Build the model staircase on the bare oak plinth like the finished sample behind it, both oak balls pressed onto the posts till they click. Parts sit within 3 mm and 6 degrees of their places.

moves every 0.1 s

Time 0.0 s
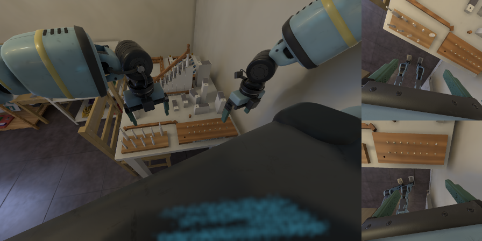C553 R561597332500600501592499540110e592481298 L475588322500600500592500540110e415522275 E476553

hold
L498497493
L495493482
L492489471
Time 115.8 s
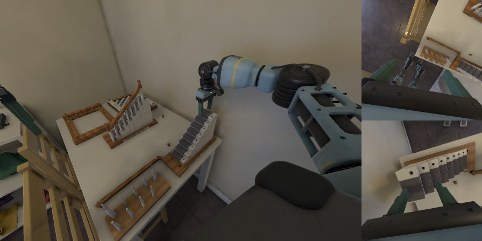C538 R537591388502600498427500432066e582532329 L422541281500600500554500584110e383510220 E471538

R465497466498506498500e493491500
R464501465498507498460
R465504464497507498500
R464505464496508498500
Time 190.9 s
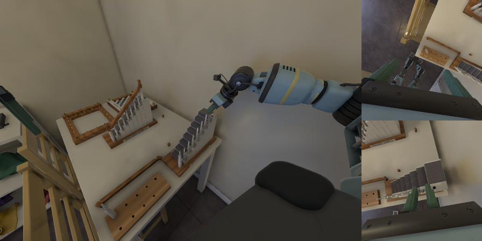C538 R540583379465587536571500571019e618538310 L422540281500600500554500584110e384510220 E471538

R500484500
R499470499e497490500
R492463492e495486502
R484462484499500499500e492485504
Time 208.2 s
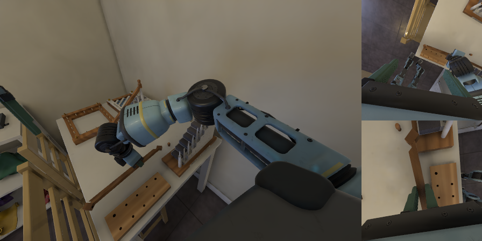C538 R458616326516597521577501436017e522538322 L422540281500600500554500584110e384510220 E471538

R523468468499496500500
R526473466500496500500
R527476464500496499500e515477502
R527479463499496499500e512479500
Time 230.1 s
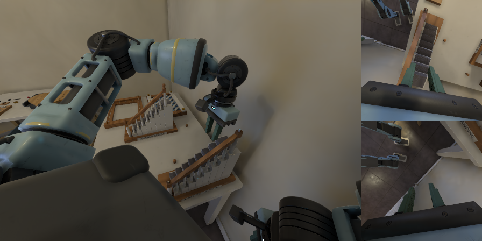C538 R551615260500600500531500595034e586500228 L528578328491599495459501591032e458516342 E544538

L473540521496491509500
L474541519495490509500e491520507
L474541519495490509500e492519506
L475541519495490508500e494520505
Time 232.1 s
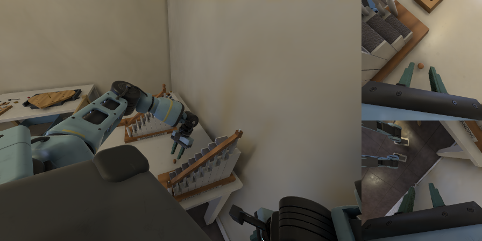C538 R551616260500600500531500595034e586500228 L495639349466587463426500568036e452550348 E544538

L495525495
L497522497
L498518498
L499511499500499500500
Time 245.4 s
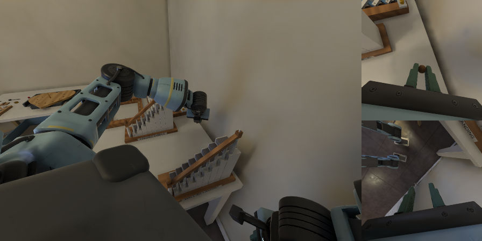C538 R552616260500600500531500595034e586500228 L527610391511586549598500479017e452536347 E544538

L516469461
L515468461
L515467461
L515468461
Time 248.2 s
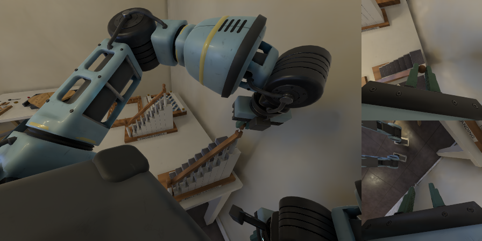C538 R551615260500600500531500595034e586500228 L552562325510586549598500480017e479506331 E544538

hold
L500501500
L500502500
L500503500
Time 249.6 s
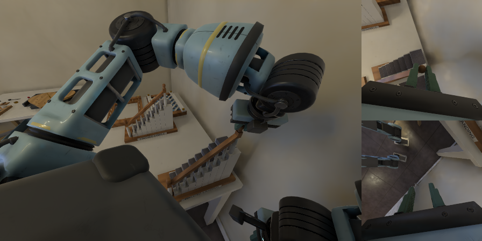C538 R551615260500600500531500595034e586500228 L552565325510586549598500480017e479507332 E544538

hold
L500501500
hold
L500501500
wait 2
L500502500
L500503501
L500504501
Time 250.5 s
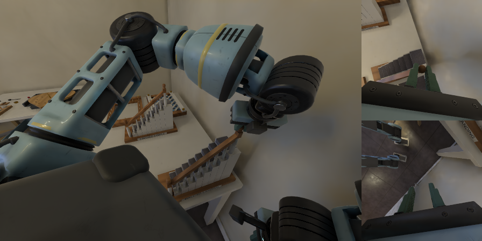C538 R551615260500600500531500595034e586500228 L552565325510586550598500480017e479507332 E544538

L500506501
L500507501499500501500
L500507502
L500508502
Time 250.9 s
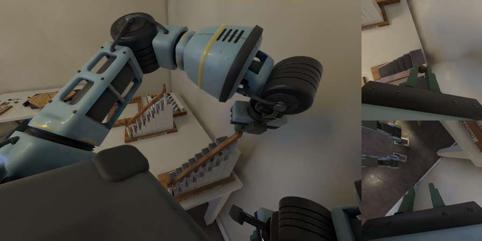C538 R552616260500600500531500595034e586500228 L552566325510586550598500480017e479508333 E544538

hold
hold
L500505501
L500501500
L500499500
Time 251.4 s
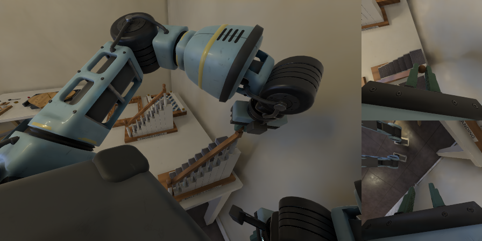C538 R551616260500600500531500595034e586500228 L552566325510586549598501480017e479508332 E544538

L500497500
L499496499
hold
hold
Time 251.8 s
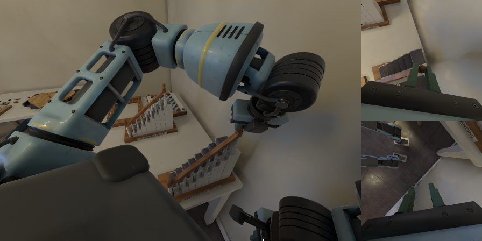C538 R551615260500600500531500595034e586500228 L552565325509587549598501480017e479507332 E544538

hold
L500502501
L501504501
hold
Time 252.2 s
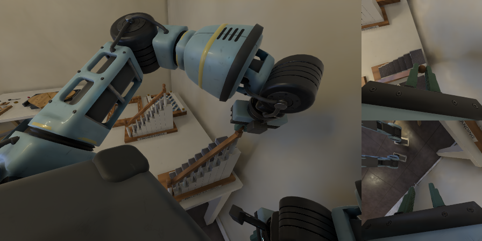C538 R551615260500600500531500595034e586500228 L552566325509587549598501480017e479508332 E544538

L500501500
hold
hold
L500501500500500500513
hold
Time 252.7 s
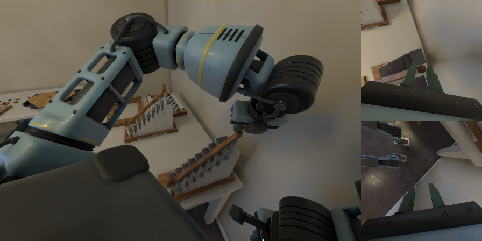C538 R551615260500600500531500595034e586500228 L552566325509587549598501480030e479508332 E544538

L500500500
hold
L500498500
L500488500
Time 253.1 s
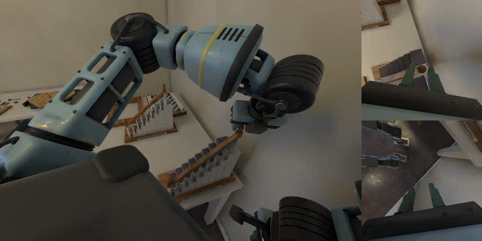C538 R551615260500600500531500595034e586500228 L552565325509587549598501480030e479508332 E544538

L498477499e496487494
L489472493500500501500
L478475485
L469484480
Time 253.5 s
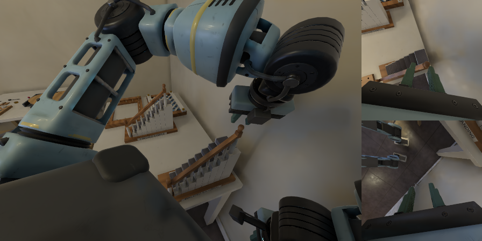C538 R551616260500600500531500595034e586500228 L546554321509587549598501480030e475502331 E544538

L464491477
L463496476e479490499
L464499476e481490498
L467501479e484494499
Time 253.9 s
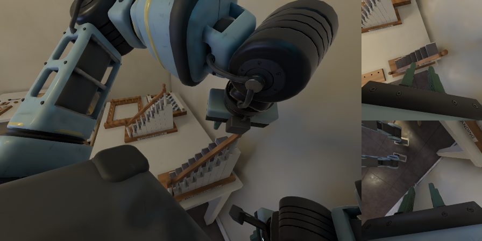C538 R551615260500600500531500595034e586500228 L530552310509587549598501480030e466498330 E544538

L472501482e487495499
L478502486e491496498
L484501489
L491500494
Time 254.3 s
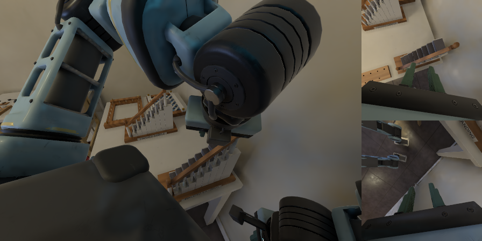C538 R551615260500600500531500595034e586500228 L521553304509587549598501480030e461496330 E544538

hold
hold
L501501500
hold
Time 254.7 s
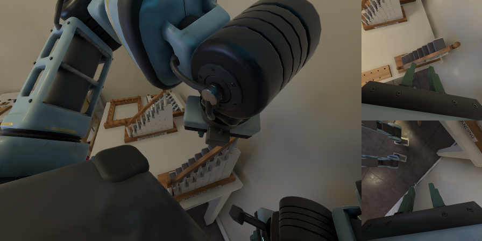C538 R551615260500600500531500595034e586500228 L521553304509587549598501480030e461495330 E544538

hold
hold
hold
hold
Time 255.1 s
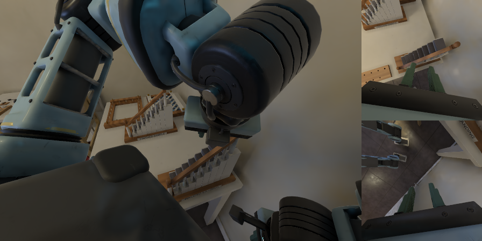C538 R551615260500600500531500595034e586500228 L521553304509587549598501480030e461495330 E544538

hold
hold
hold
hold
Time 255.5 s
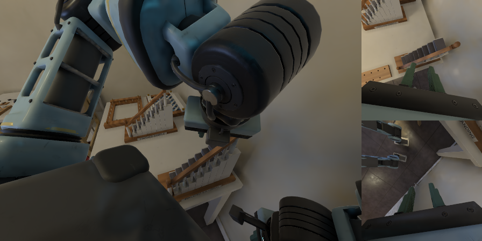C538 R551615260500600500531500595034e586500228 L521553304509587549598502480030e461495330 E544538

done
